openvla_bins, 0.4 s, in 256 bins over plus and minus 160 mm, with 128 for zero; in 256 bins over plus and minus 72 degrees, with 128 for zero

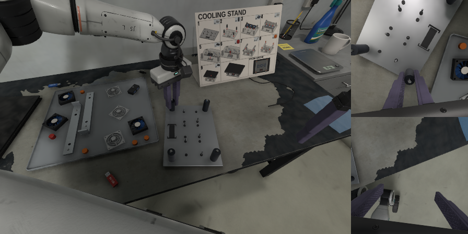R 366 60 337, 0 62 78, 97 20 -16, 128. L -13 -54 577, -1 62 78, -79 47 -38, 22. Base. Head 15 52. Camera 469, 0 -62 -78

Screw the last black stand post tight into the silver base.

128 128 128 128 128 128 255 128 128 128 128 183 197 0 128 128 128 128 128
